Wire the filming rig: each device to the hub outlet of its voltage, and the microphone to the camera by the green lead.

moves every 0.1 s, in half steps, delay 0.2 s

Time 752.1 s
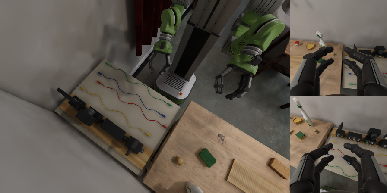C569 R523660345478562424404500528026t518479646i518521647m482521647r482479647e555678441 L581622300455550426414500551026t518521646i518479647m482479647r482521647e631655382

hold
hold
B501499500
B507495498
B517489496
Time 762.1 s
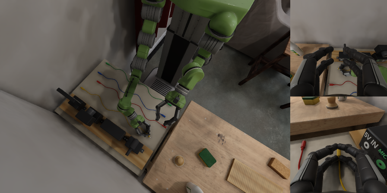C569 R513746276558550436426500433000t518493644i518504643m482509645r482491645e501710389 L527666283450550429418500557026t518521646i518479647m482479647r482521647e581699362

Rm500505503r500495503
hold
Rm500501500r500499500
Rr500501499
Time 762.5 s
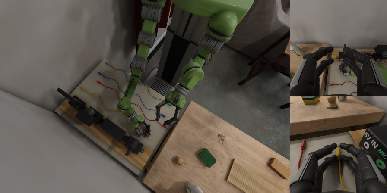C569 R513746276558550436426500433006t518489647i518511646m482512647r482488647e501710389 L527666283450550429418500557026t518521646i518479647m482479647r482521647e581699362

Rt500490500i500510500m500485493r500498499
Rm500500499r500514493
Rm500492497r500514494
Rm500484491r500518491
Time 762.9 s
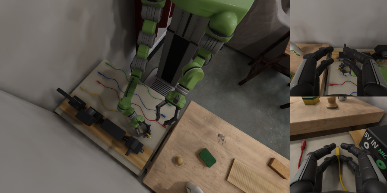C569 R513746276558550436426500433016t518484647i518515647m482507645r482487646e501710389 L527666283450550429418500557026t518521646i518479647m482479647r482521647e581699362

Rr500518490
hold
Rm500483492
hold
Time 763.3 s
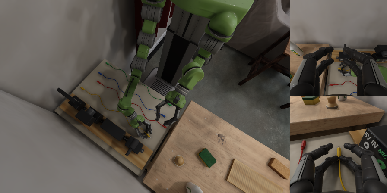C569 R513746276558550436426500433027t518479647i518521647m482509645r482492644e501710389 L527666283450550429418500557026t518521646i518479647m482479647r482521647e581699362

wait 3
R500496502
R498490504
R496486506500504500500
R489482511500512500500
R481478515500520500500
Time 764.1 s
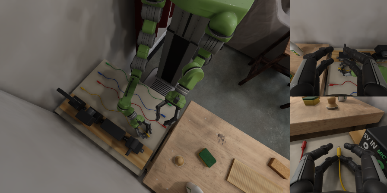C569 R512745276558550436426500433027t518479647i518521647m482509645r482492644e501710389 L527666283450550429418500557026t518521646i518479647m482479647r482521647e581699362

R470478524500530500500
R460480531500542500500
R452484537498550500500
R449488540498554500500e529544568
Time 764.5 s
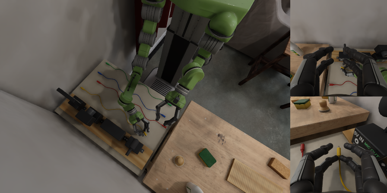C569 R507741279545551427415500448027t518479647i518521647m482509645r482492644e503716396 L527666283450550429418500557026t518521646i518479647m482479647r482521647e581699362

R447492540500558500500e528536560
R446492538500558500500e528526552
R446494538500558502500e525518542
R446496538500558502500e522514533
